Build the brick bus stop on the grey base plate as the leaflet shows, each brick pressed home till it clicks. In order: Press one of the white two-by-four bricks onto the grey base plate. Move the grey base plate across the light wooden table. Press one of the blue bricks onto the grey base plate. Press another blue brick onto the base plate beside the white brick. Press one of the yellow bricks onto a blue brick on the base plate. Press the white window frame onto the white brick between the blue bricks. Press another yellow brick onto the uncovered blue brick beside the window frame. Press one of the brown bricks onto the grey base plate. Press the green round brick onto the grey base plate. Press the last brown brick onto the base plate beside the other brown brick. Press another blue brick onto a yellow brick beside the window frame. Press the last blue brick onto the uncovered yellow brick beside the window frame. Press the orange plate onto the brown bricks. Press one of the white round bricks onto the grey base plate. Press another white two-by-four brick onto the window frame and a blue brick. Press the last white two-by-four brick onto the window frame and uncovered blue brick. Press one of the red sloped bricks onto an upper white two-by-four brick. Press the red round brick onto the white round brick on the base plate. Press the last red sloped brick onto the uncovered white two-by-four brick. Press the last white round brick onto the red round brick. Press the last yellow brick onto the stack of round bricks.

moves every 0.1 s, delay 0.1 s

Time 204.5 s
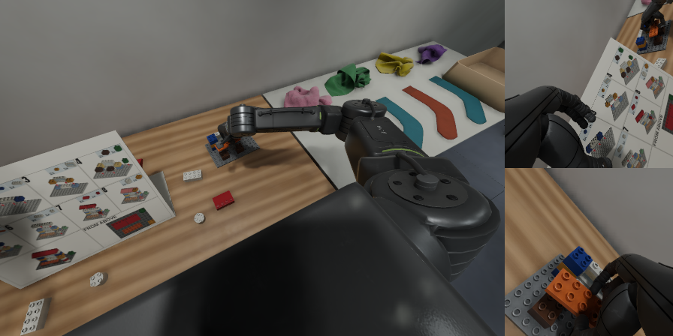C560 R476627345500600500442500582016t514518591i514558592m505537553r492535547l482535542e566579325 L377563260500600500488500401044t513489604i520433605m505432606r491466555l482467550e383553172

R502517498
R501509499
R501504499500501500500
hold
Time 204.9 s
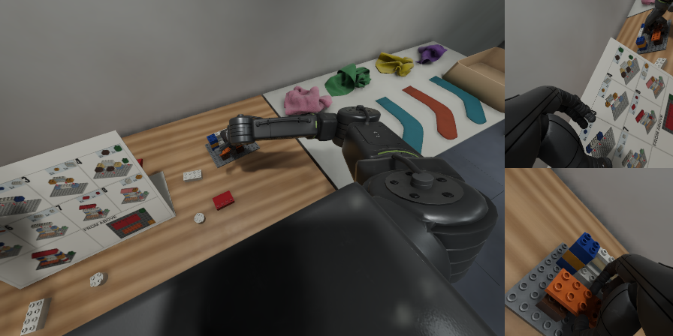C560 R477632345501600500448500586016t514518591i514558592m505537553r492535547l482535542e565583324 L377563260500600500488500401044t513489604i520433605m505432606r491466555l482467550e383553172

hold
hold
R504502500499500501500
R507505501
R507506501498500501500
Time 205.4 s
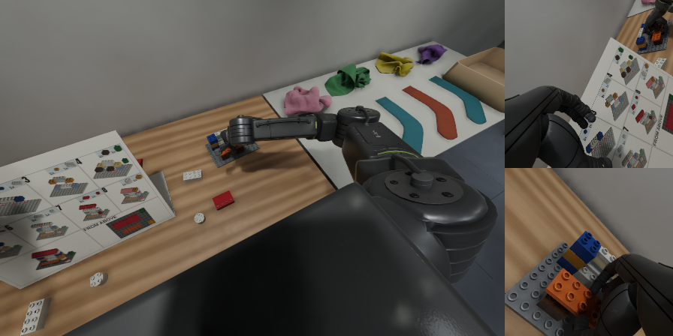C560 R477633345500600500449500586016t514518591i514558592m505537553r492535547l482535542e565583324 L377563260500600500488500401044t513489604i520433605m505432606r491466555l482467550e383553172

R504505500499500501500
R502503500
R501502500
R501502500
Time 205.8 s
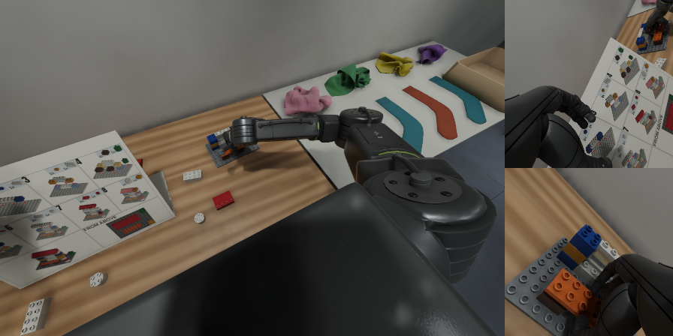C560 R478634345499600498449501586016t514518591i514558592m505537553r492535547l482535542e567583323 L377563260500600500488500401044t513489604i520433605m505432606r491466555l482467550e383553172

R501502499
R501503499
R501504499
hold
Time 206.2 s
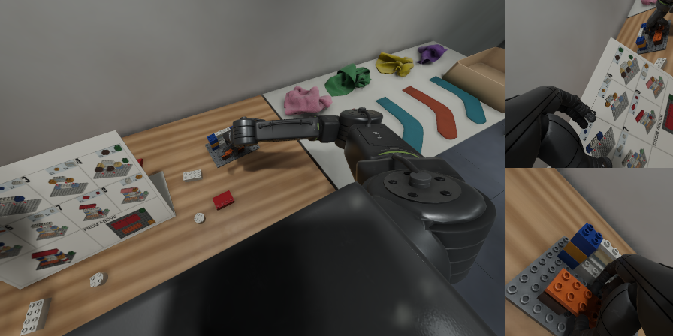C560 R478635345499600498449501586016t514518591i514558592m505537553r492535547l482535542e567584323 L377563260500600500488500401044t513489604i520433605m505432606r491466555l482467550e383553172

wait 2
R501501500t500506498i501493497
R501500500t500500501i500499500
R501499500t500499500i500501500
R501498500t500498500i500502500
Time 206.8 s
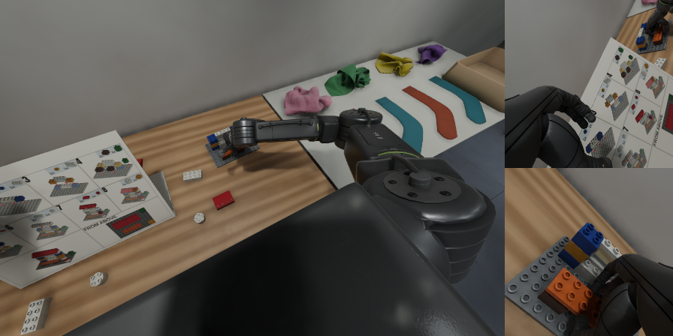C560 R478636345499600498449501586017t514518591i514558591m505537553r492535547l482535542e567584323 L377563260500600500488500401044t513489604i520433605m505432606r491466555l482467550e383553172

R501494499t500497500i500502500
R501490499501500500500t499497500i499502500
R501488499t499496500i499505500m500499504r500500502l500499503
R502488498502500499500t499498500m500499506r500499503
